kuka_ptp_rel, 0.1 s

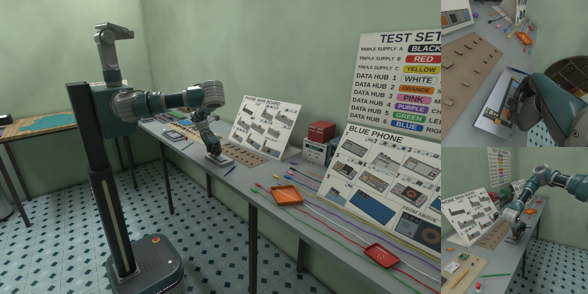R joints 100 39 -126 118 -105 100 -8, 427 -218 33, 2 -6 -100, -4 -100 6, 4, tips 17 33 106, 18 61 108, 7 43 74, -10 40 66, -21 39 59. Torso joints 696. Base. Camera -192 -1189 565, 51 76 -39, 82 -58 -5

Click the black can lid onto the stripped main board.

PTP_REL {A1 0.78, A2 0.48, A3 0.22, A4 0.57, A5 0.46, A6 0.47, A7 -0.30}
GRIP(3.5)
